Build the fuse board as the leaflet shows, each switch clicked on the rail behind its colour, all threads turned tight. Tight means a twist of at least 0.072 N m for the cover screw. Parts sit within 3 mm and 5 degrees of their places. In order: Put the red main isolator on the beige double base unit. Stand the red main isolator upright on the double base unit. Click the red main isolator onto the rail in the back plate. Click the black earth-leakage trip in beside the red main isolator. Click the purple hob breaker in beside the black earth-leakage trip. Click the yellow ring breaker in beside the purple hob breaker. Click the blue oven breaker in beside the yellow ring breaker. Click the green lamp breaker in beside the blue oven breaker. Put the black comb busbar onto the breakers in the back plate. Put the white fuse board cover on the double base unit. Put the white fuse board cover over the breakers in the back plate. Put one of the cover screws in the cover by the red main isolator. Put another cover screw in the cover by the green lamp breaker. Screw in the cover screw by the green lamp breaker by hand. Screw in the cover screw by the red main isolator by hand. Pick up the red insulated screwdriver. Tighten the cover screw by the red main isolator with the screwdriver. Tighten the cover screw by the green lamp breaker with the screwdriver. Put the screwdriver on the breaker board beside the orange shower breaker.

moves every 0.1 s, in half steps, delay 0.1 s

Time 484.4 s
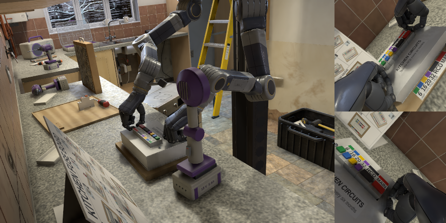C522 R458608482500600500425500434000t518536605i519556607m507544572r490540565l479539558e468547578 L497609448499600500599501516000t518460604i519447604m507456570r490459562l479460556e577585496

R503502501t500505498i501494497m500500497r500500497l501501497
Rm500500497r500500497
R501504502m500500497r500500497l500500498
Rm500500497r500500497l500500498
Rm500500497l500500498
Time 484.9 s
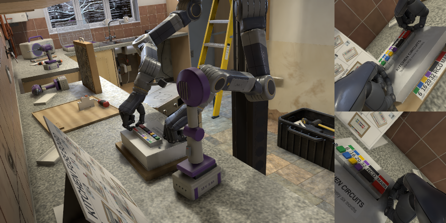C522 R458608482500600500425500434000t517537604i519555607m507544568r491540561l479540555e468547578 L497609448499600500599501516000t518460604i519447604m507456570r490459562l479460556e577585496

Rm500500497r500501498l500501498
hold
Rm500501498r499501498l500501499
hold
hold
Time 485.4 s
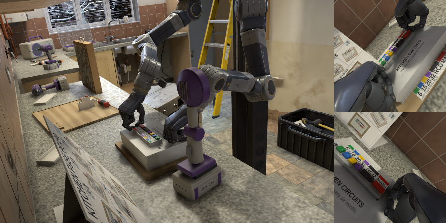C522 R458608482500600500425500434000t517537604i519555607m507544564r490541558l479541552e468547578 L497609448499600500599501516000t518460604i519447604m507456570r490459562l479460556e577585496

R501502502m500500499r500502499l500501499
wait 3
R500504500
hold
hold
R501502502500504500500
R501502502500516500500
R502504499501526502500
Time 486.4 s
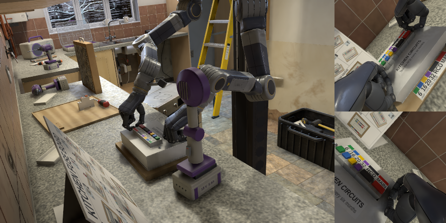C522 R458608482500600500424500435000t517537604i519555607m507545563r490542556l478542551e468547578 L497609448499600500599501516000t518460604i519447604m507456570r490459562l479460556e577585496

R502504499501530502500
R500502500500530500500
R500502500500530500500
R500502500500532500500
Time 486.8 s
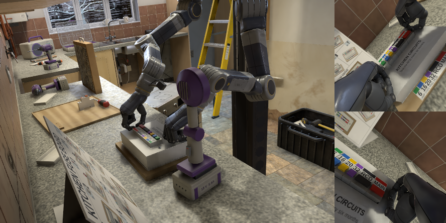C522 R458608482500600500412500452000t516536604i519554606m507545563r490542556l478542551e472547573 L497609448499600500599501516000t518460604i519447604m507456570r490459562l479460556e577585496

R500502500500532500500
R500502500501530502500
R500502500501530502500
R499502498500532500500
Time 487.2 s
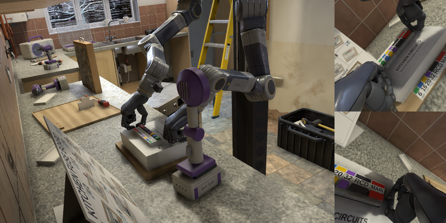C522 R458608482500600500404500473000t516536604i519554606m507545563r490542556l478542551e476547568 L497609448499600500599501516000t518460604i519447604m507456570r490459562l479460556e577585496

R500502500500532500500t502504499i500497499m500500501
R500502500500526500500
R500502500500514500500t503503500m500500502r500500501l500499501
Ri500498500r500500502l501499502
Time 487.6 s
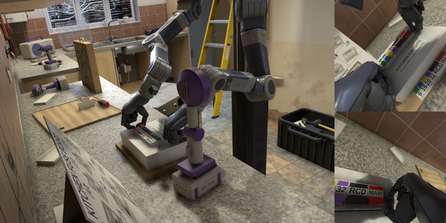C522 R458608483500600500400500495000t516536605i519554606m507545563r490542556l478542551e481546562 L497609448499600500599501516000t518459604i519447604m507456570r490459562l479460556e577585496

R500502500500502500500m500499502r500499502
hold
R500500500500500500500t501503499i500498500m500500501
Rt500501500i500499500m500501499r500501499
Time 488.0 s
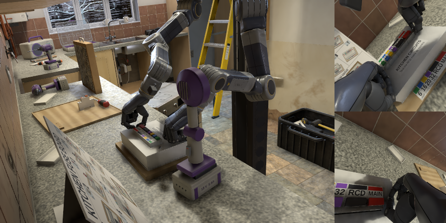C522 R458608483500600500400500497000t517536605i519554607m507544565r490542558l479541553e482545561 L497609448499600500599501516000t518459604i519447604m507456570r490459562l479460556e577585496

Rt500498500i500501499l500500499
Rt500497500i500502499
Rt500497500i500503499
Ri500502500
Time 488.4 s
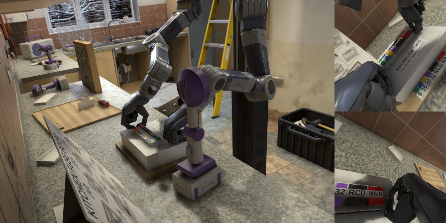C522 R458608483500600500400500497001t517534605i519556606m507545565r490542557l479541552e482545562 L497609448499600500599501516000t518460604i519447604m507456570r490459562l479460556e577585496

hold
Rt500501500
Rt500501500
hold
Ri499501500m500500501r500500501l500500501
hold
R500500500500492500500i500501500
R500500500500472500500
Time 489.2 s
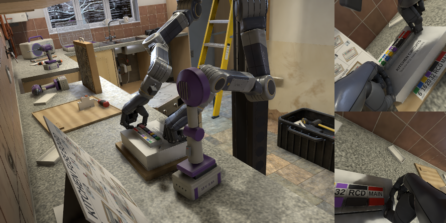C522 R458608483500600500400500497003t517533606i518558606m507545565r490542558l478541553e482545562 L497609448499600500599501516000t518460604i519447604m507456570r490459562l479460556e577585496

R501500502500456500500
R503500501500450500500
R504500500500446500500i499501500m500499502r500499501l500500501
R503500501500442500500i500502501m500499505r500500502
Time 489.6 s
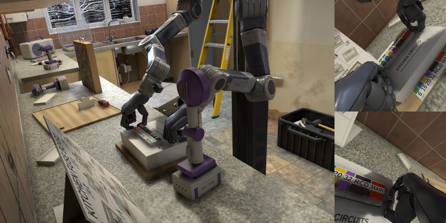C522 R458608482500600500405500469004t517533605i519559606m507545565r490542558l478541553e476548569 L497609448499600500599501516000t518460604i519447604m507456570r490459562l479460556e577585496

R503500501500440500500r500500502l500500502
R503500501499440498500i500501501r500500502
R502500499499440498500
R502500499500440500500r500499501l500499501
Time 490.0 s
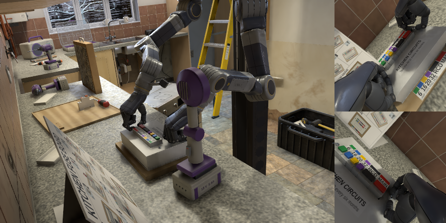C522 R459608482500600501425500434004t517533605i519561607m507544570r490542560l478541555e469550579 L497609448499600500599501516000t518460604i519447604m507456570r490459562l479460556e577585496

R503500501500458500500r500499501
hold
Rl501500501
R502500499500500500500
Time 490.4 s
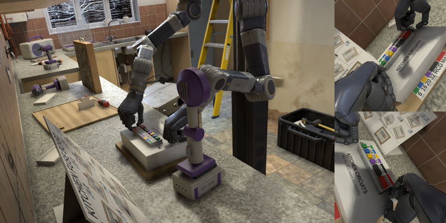C522 R459608482500600500452500412004t517533605i518561607m507544570r490541562l478540556e467550584 L497609448499600500599501516000t518460604i519447604m507456570r490459562l479460556e577585496

Ri500499500
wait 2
Rt501504501i500495501m499500504r500499504l500499503
R502500499
Ri500501500
Rt500502500i500502499m500500501
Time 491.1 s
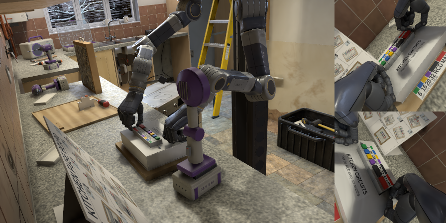C522 R459608482500600500452500412000t517536606i518558608m506544573r491540565l479539559e467550583 L497609448499600500599501516000t518460604i519447604m507456570r490459562l479460556e577585496

hold
R501502502t500502500
Rt500502500
R500504500t500503500
Rt500500499i500499500
Rt501502498i501496499m500500498r499501498l500500498
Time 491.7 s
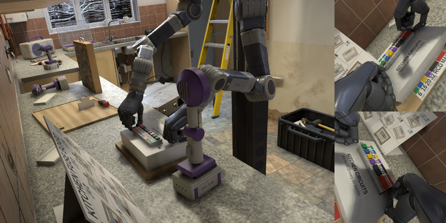C522 R459608482500600500452500412000t517539606i518560607m506544574r491540566l479539559e467551584 L497609448499600500599501516000t518459604i519447604m507456570r490459562l479460556e577585496

Rt501505496i501494497m500500497r500500497l501500497
Rm500500497r500500497
Ri501495498m500500497r500500497l501501497
Rt500505498m500500497r500500497
Rm500500497r500500497l500500498
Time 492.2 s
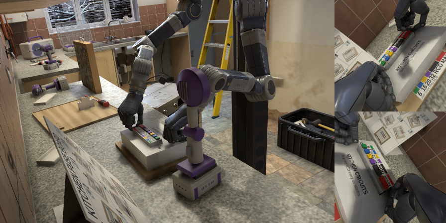C522 R459608482500600500452500412000t518539605i519558606m506544570r490540562l479540556e467551584 L497609448499600500599501516000t518460604i519447604m507456570r490459562l479460556e577585496

Rm500500497r500500497l500500498
R501504502
Rm500500497r500501497l500501498
hold
Rm500500497l500501498
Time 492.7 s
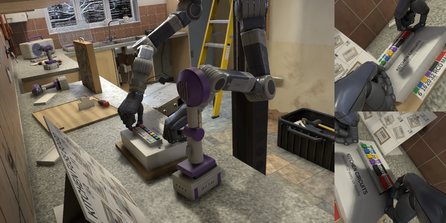C522 R459608482500600500452500412000t518539605i519558606m506544566r490541558l479540553e467551584 L497609448499600500599501516000t518460604i519447604m507456570r490459562l479460556e577585496

Rm500501498r499501499
hold
hold
R501504502500506500500m500501499r500502499l500501500
R501504502502530499500
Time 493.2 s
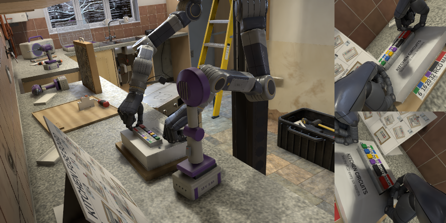C522 R459608482500600500452500412000t518539605i519558606m506545563r490542556l478541551e467551584 L497609448499600500599501516000t518460604i519447604m507456570r490459562l479460556e577585496

R501504502502552499500
R498504501501560502500
R497504502501562502500
R498504504500562500500
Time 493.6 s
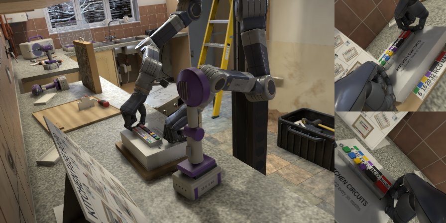C522 R459608481500600500423500436000t518540605i519556605m506546562r490543556l478542551e471552578 L497609448499600500599501516000t518459604i519447604m507456570r490459562l479460556e577585496

R495502503500562500500
R497502502501558502500t500504499i500497500m500499501
R497504502501554502500i500498500r500500501
R495504503500552500500i500497500
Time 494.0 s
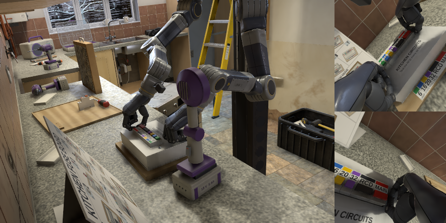C522 R459608481500600500403500475000t518542605i519555605m506545563r490543556l478542551e478550568 L497609448499600500599501516000t518459604i519447604m507456570r490459562l479460556e577585496

R496504505502538499500t500504498
R497504507502518499500t500504498i500497500
R497504507t501505498r500500499
Rm500500499
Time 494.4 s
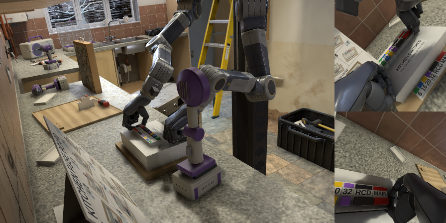C522 R459608480500600500400500496000t517542604i519554605m506545563r490543557l478542551e485548560 L497609448499600500599501516000t518459604i519447604m507456570r490459562l479460556e577585496

R499500503500500500500
Rt501503499i500498500m500500501r500500501l501499501
Rt500498500i499502501m500500502r500500503
Rt500492502i499507502m500499507r500498507l501497505
